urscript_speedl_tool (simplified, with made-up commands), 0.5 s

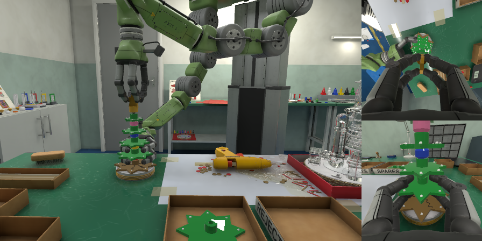R -130 219 618, 5 6 -100, -100 -1 -5, 30, tips 18 -23 147, 18 23 146, -18 23 147, -18 -23 147. L -131 48 613, 0 100 0, -28 0 -96, 3, tips 18 10 146, 18 -8 146, -18 -10 146, -18 9 146. Base. Camera 270, 0 18 98, 100 -1 0

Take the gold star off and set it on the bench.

right: speedl(in_tool([0.000, 0.000, 0.000, 0.00, 0.00, 0.00]), a=5)
right: rq_move(194)
right: set_thumb([0.000, 0.000, 0.000])
right: set_index([0.000, 0.000, 0.000])
right: set_middle([0.000, 0.000, 0.000])
right: set_ring([0.000, 0.000, 0.000])
left: speedl(in_tool([0.000, 0.000, -0.002, -0.01, 0.00, -1.81]), a=5)
left: rq_move(255)
left: set_thumb([0.000, 0.000, 0.000])
left: set_index([0.000, 0.000, 0.000])
left: set_middle([0.000, 0.001, -0.002])
left: set_ring([0.000, 0.000, 0.000])
set_base([0.000, 0.000, 0.000])
